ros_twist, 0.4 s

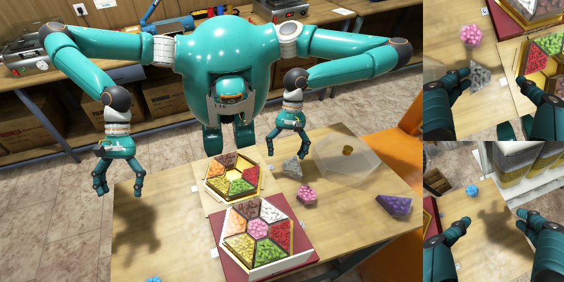R 528 -352 194, 63 -14 -76, -21 -98 0, 80, tips 0 -49 146, 12 48 147, -12 48 147. L 401 144 100, 38 -11 -92, -17 -98 5, 79, tips 0 49 145, 12 -48 147, -12 -48 147. Camera 858 -94 683, -69 0 -72, 9 99 -9

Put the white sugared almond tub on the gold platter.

right_twist: {linear: {x: 0.000, y: 0.000, z: 0.000}, angular: {x: 0.00, y: 0.00, z: 0.00}}
right_gripper: {position: 0.080}
right_thumb: {thumb_x: 0.000, thumb_y: 0.000, thumb_z: 0.000}
right_index: {index_x: 0.000, index_y: 0.000, index_z: 0.000}
right_middle: {middle_x: 0.000, middle_y: 0.000, middle_z: 0.000}
left_twist: {linear: {x: -0.015, y: 0.064, z: -0.038}, angular: {x: 0.07, y: -0.12, z: 0.12}}
left_gripper: {position: 0.080}
left_thumb: {thumb_x: 0.000, thumb_y: 0.000, thumb_z: 0.000}
left_index: {index_x: 0.000, index_y: 0.000, index_z: 0.000}
left_middle: {middle_x: 0.000, middle_y: 0.000, middle_z: 0.000}
